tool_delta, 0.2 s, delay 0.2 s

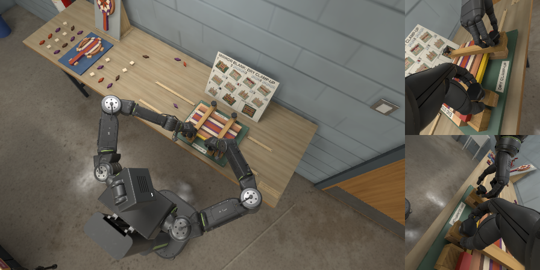R 44 1247 453, 1 100 -1, -77 2 63, 41, tips 12 13 104, 20 66 106, 5 66 105, -8 34 53, -18 33 48. L -83 1249 538, -2 100 0, -97 -2 -26, 40, tips 12 -13 104, 20 -66 105, 5 -66 106, -8 -33 54, -18 -32 47. Base. Camera 1355, 0 92 39, 100 0 0

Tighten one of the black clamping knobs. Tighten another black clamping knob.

R500501500498500420488t500505500i500493500m500493500r499500502l500499501 L499498498502501420488t500496500i499507500m500508500r500500501l500499503 B500500500
